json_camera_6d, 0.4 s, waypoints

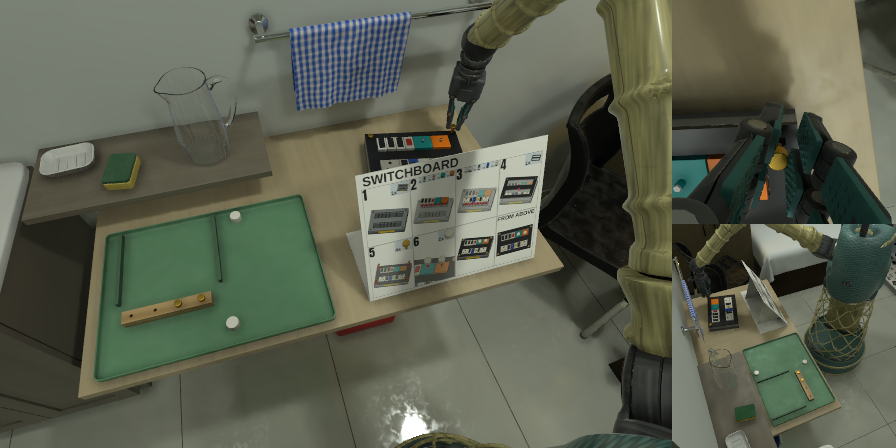R 341 -299 1069, 0 58 82, 96 23 -16, 14. Base. Camera 800, 0 -57 -82
{"arm": {"position": [0.341, -0.299, 1.069], "rotation": [0.279, -0.783, 0.556, 0.960, 0.230, -0.158], "gripper": 0.014}, "base": [0.000, 0.000, 0.000]}

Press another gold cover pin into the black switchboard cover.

{"arm": {"position": [0.342, -0.296, 1.074], "rotation": [0.279, -0.783, 0.556, 0.960, 0.230, -0.158], "gripper": 0.006}, "base": [0.000, 0.000, -0.001]}
